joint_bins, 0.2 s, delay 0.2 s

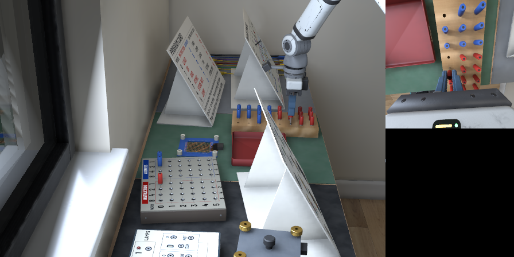R joints 57 45 102 0 33 -51, 356 -460 84, 1 0 -100, -12 -99 0, 12. Torso joints 512. Base. Camera 703 1344 880, -1 -90 -43, -100 2 0

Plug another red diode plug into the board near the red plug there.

115 119 130 128 134 143 0 128 128 128 128
